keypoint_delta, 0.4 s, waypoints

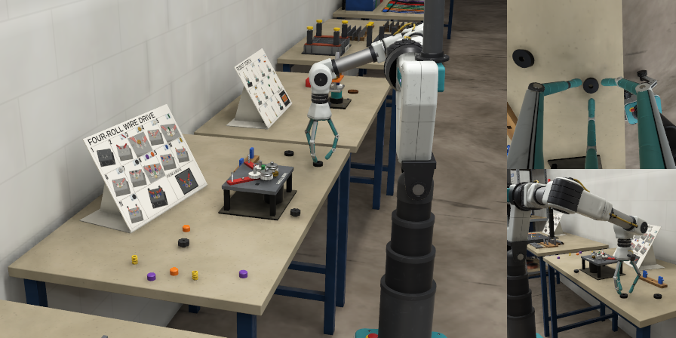R 227 894 2518, 0 100 0, 56 0 -83, 45, tips 0 -29 199, 25 15 199, -25 15 200. Base. Camera 927, 0 35 94, 100 1 0

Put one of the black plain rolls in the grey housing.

R500505500503500497498500505t500500500i500500500m500500500 B501500501
